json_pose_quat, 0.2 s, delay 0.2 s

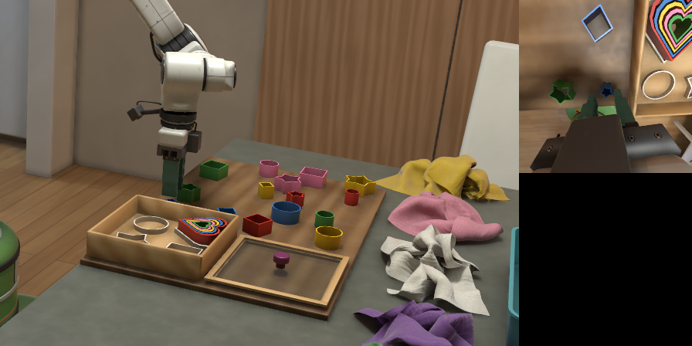R 622 -86 69, 0 0 -100, 28 -96 0, 33. Base. Camera 1384 -1466 643, -37 87 -32, 90 42 11
{"arm": {"position": [0.622, -0.086, 0.069], "rotation": [0.000, 0.990, 0.140, 0.001], "gripper": 0.033}, "base": [0.000, 0.000, 0.000]}

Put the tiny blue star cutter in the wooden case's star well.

{"arm": {"position": [0.623, -0.087, 0.054], "rotation": [0.000, 0.990, 0.141, 0.001]}}
